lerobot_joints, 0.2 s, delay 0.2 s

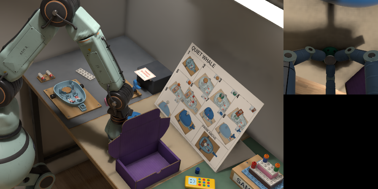R joints 44 20 123 16 30 32, 262 -282 8, 0 0 -100, 0 -100 0, 19, tips 0 -20 133, 15 8 133, -14 8 133. Torso joints 166. Base. Camera -413 -1255 1204, 49 62 -62, 81 -58 6
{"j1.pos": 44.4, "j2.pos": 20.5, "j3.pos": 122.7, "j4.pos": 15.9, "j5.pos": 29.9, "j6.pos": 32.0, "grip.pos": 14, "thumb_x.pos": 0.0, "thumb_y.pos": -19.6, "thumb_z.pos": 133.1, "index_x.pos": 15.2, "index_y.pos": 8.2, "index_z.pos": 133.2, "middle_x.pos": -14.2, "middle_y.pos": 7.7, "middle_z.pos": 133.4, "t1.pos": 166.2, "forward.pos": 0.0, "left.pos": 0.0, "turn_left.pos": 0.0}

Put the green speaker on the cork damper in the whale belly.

{"j1.pos": 44.4, "j2.pos": 20.1, "j3.pos": 122.7, "j4.pos": 15.8, "j5.pos": 30.3, "j6.pos": 32.1, "grip.pos": 1, "thumb_x.pos": 0.0, "thumb_y.pos": -12.5, "thumb_z.pos": 129.2, "index_x.pos": 7.4, "index_y.pos": 4.1, "index_z.pos": 127.7, "middle_x.pos": -6.3, "middle_y.pos": 3.6, "middle_z.pos": 128.1, "t1.pos": 166.2, "forward.pos": 0.1, "left.pos": 0.0, "turn_left.pos": 0.0}
